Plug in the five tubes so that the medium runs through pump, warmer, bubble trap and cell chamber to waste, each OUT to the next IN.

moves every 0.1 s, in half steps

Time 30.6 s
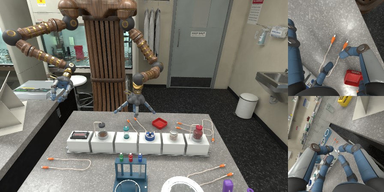C528 R356644508492547412525587544030t500475679i525500679m500525679r476500679e274556563 L487684521491599495488504599035t500527663i646500658m500473663r354500657e533624621

L488502507498536496500
L488502507498534496500
L490500505500534496500
L490500505500536496500
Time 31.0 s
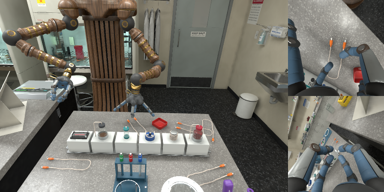C528 R356644508492546412525587543030t500475679i525500679m500525679r476500679e274556563 L485685522493600496516505599035t500527663i646500658m500473663r354500657e537621618

L490502505500536496500
L488504507500534496500
L490502507500534496500
L488502507500536498500e515476477
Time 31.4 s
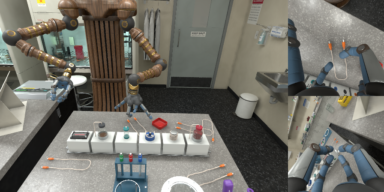C528 R356644508492546412525587543030t500475679i525500679m500525679r476500679e274556563 L483686523496600498542504591035t500527663i646500658m500473663r354500657e540617614

L488502507500536498500
L490502505500534496500
L490504505500536496500
L488504507500536498500
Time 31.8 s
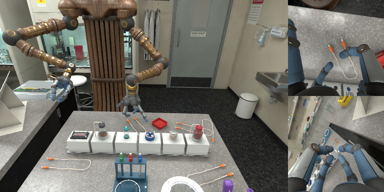C528 R356644508492547412525587544030t500475679i525500679m500525679r476500679e274556563 L480687523498600499566502575035t500527663i646500658m500473663r354500657e543612610

L488504507500534498500
L486506507502534498500
L484508507502534498500
L483514509500530498500
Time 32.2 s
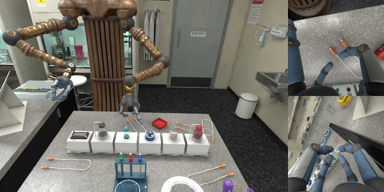C528 R356644508492547412525587544030t500475679i525500679m500525679r476500679e274556563 L477689524499600500583501555035t500527663i646500658m500473663r354500657e544608605

L477528511500518498500
L473542514
L481542509
L494532504e490508497
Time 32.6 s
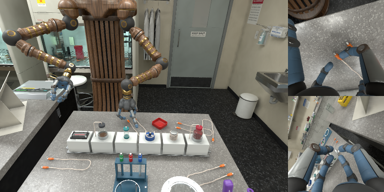C528 R356644508492547412525587544030t500475679i525500679m500525679r476500679e274556563 L473697526500600500586500551035t500527663i646500658m500473663r354500657e541611604

L500518502
hold
hold
hold
hold
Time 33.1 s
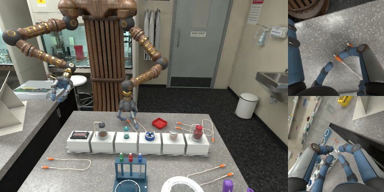C528 R356644508492547412525587544030t500475679i525500679m500525679r476500679e274556563 L473699526500600500586500551035t500527663i646500658m500473663r354500657e541611604

L498506504500502500500t500497500m500503500
L498514504t500495500m500505500
L498516502500502502500t500495500
L498512502t500495500m500505500
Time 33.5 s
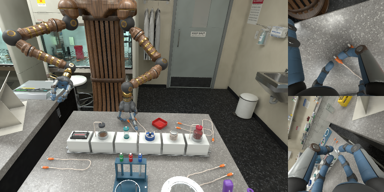C528 R356644508492547412525587544030t500475679i525500679m500525679r476500679e274556563 L473702526500600500587500550026t500523663i646500658m500477663r354500657e540611604

L498510504t500495500m500505500
L500506504t500495500m500505500
L500502502t500495500m500505500
Lt500495500m500505500
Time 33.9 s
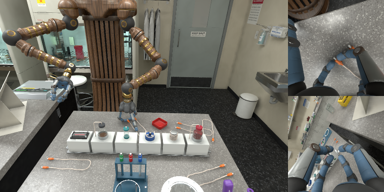C528 R356644508492547412525587544030t500475679i525500679m500525679r476500679e274556563 L473703527499600500587501550013t500516663i646500658m500483663r354500657e540612605

Lt500495500m500505500
Lt500495500m500505500
Lt500500499m500501499
Lt500497497i498500502m500506495r503500503
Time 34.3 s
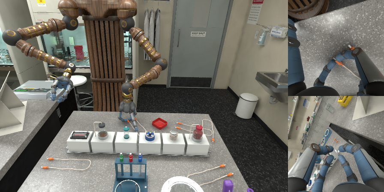C528 R356644508492547412525587544030t500475679i525500679m500525679r476500679e274556563 L473703527499600500587501550008t500513663i646500658m500485664r354500657e540612605

L500496502t500494494i494500505m500511490r507500506
L500480502t500492493i491500507m500513489r507500506
L500460502t500492494i492500507m500512491r508500506
L498448502500494502500i492500506m500513491r508500506
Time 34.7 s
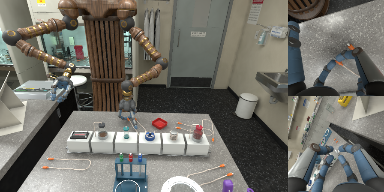C528 R356644508492546412525587543030t500475679i525500679m500525679r476500679e274556563 L473698527499600500586501550007t500513662i638500665m500486662r362500664e541611605

L498444500499486508500i492500506r508500506
L498452498499478514500i492500506r508500505
L498464500501474516500i492500505r508500505
L498472500503470518500i495500503r508500505
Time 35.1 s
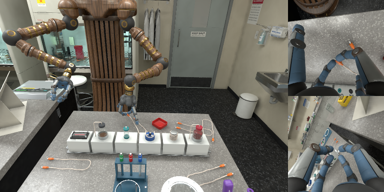C528 R356644508492546412525587543030t500475679i525500679m500525679r476500679e274556563 L472689526491600499578508562007t500513662i629500671m500487662r371500670e543612610

L498476498503468518500i498500501r508500505
L498478498503470518500i497500502r507500504
L498478498503470518500e493516522
L496478498505470518500
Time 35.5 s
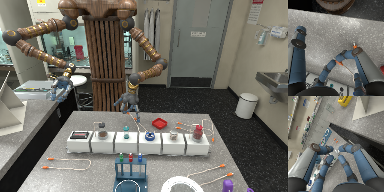C528 R356644508492547412525587544030t500475679i525500679m500525679r476500679e274556563 L471684525477597498559516579007t500513662i625500673m500487662r379500675e541616617

L496480498507470518500i499500500r502500501
L496480498507472520500
L496482498509472519500
L498482498509472519500i497500501r501500500
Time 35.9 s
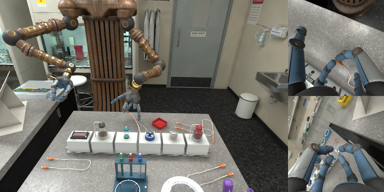C528 R356644508492547412525587544030t500475679i525500679m500525679r476500679e274556563 L470680525464593497537517591007t500513662i624500674m500487662r381500676e538621622

L496482500509472519500
L496484498511472517500i496500502r501500500
L494484498513472517500i495500502r503500501
L496484498513474519500
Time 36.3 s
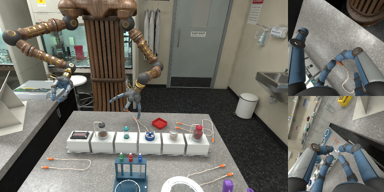C528 R356644508492547412525587544030t500475679i525500679m500525679r476500679e274556563 L469676524452588495514513598007t500513662i619500676m500487662r383500676e534625626

L496484498513474519500
L494486498515474519500
L494486498517476519500
L496486498517476519500e486510501
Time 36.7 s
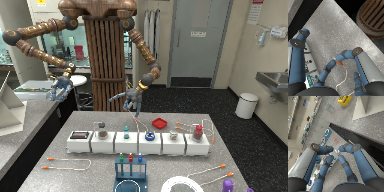C528 R356644508492547412525587544030t500475679i525500679m500525679r476500679e274556563 L467672523439579495490499600007t500513662i616500677m500487662r384500677e529629629

L496486496517476519500e488508503
L494486496517476519500
L494486498517478521500
L494486498519478521500
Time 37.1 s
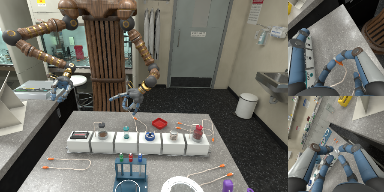C528 R356644508492547412525587544030t500475679i525500679m500525679r476500679e274556563 L466669522428569493474483595007t500513662i616500677m500487662r384500677e526632630

L494486498521480519500
L494486496521482519500
L492486497521482521500
L492486499523480521500
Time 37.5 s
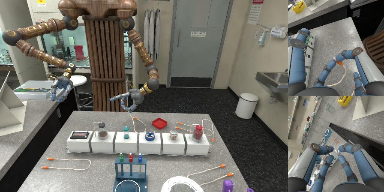C528 R356644508492547412525587544030t500475679i525500679m500525679r476500679e274556563 L464666521420559493464462586007t500513662i616500677m500487662r384500677e522634630

L494488498523482519500
L494488496523484519500
L492488497523484521500
L494486496523484521500e494502494
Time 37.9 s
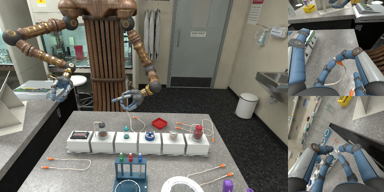C528 R356644508492547412525587544030t500475679i525500679m500525679r476500679e274556563 L462663519413548491461442572007t500513662i616500677m500487662r384500677e518636630

R502498504 L492486497525486520500
R518498507500498498500 L492488497525488520500
R539498510498496494500 L492488497525488520500
R561496512498492492500 L492486497527488520500
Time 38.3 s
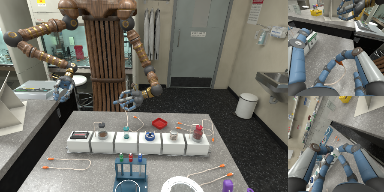C528 R360644509495546411526586543030t500475679i525500679m500525679r476500679e276558562 L461660518407537491465425557007t500513662i616500677m500487662r384500677e516637629

R577496515497488488500 L492486497527490520500
R589496518497484484500 L492486497527492520500
R593496520497480482500 L490488497527492520500
R595496520497478480500e529520484 L488486495527492520500
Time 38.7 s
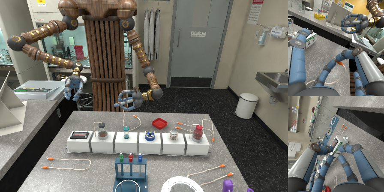C528 R383644513512544411531584546030t500475679i525500679m500525679r476500679e283564559 L458657517403522491476409533007t500513662i616500677m500487662r384500677e514638627

R593498520497476478500e527518486 L488486495527494520500
R593498520497474476500e523518491 L488486495527494520500
R593498518497474476500 L488486495527496520500
R595496518499474476500 L486484495529498520500
